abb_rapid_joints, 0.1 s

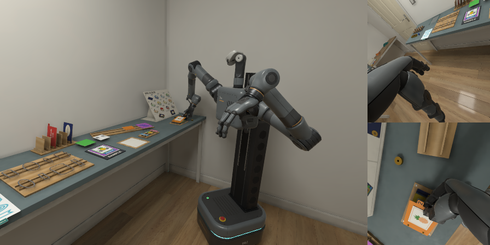R joints 140 71 118 107 -110 -58 18, 234 -559 846, 87 34 -36, -28 -28 -92, 0, tips 17 42 122, 24 53 124, 6 52 124, -14 43 57. L joints -17 65 56 131 82 -98 17, 386 468 1045, 0 0 -100, -100 0 0, 96, tips 17 13 122, 29 -106 123, 6 -107 125, -18 -107 121. Torso joints 545. Base. Camera 789 1027 1257, -33 -91 -27, -94 33 3
T_ROB_R: MoveAbsJ [140.0,71.4,117.6,106.9,-110.1,-58.1,18.5], vmax, fine, tool0;
T_ROB_R: g_MoveTo 0.0;
T_ROB_R: Set_thumb [16.9,41.6,122.5];
T_ROB_R: Set_index [24.1,53.5,124.1];
T_ROB_R: Set_middle [5.6,52.2,124.3];
T_ROB_R: Set_ring [-13.5,42.5,56.7];
T_ROB_L: MoveAbsJ [-17.1,65.5,55.8,130.9,82.4,-98.1,16.8], vmax, fine, tool0;
T_ROB_L: g_MoveTo 96.0;
T_ROB_L: Set_thumb [16.9,12.7,121.9];
T_ROB_L: Set_index [29.1,-106.0,123.5];
T_ROB_L: Set_middle [5.6,-106.9,124.6];
T_ROB_L: Set_ring [-18.0,-107.0,121.0];
Set_torso [544.8];
Set_base [0.0,0.0,0.0];

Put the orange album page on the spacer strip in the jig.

T_ROB_R: MoveAbsJ [139.4,70.4,118.1,107.0,-110.7,-57.9,19.8], vmax, fine, tool0;
T_ROB_R: Set_thumb [19.4,59.1,115.0];
T_ROB_R: Set_index [23.6,42.5,119.1];
T_ROB_R: Set_middle [5.6,42.7,119.3];
T_ROB_R: Set_ring [-13.3,41.7,57.1];
T_ROB_L: MoveAbsJ [-17.1,65.5,55.7,130.8,82.4,-98.0,16.8], vmax, fine, tool0;
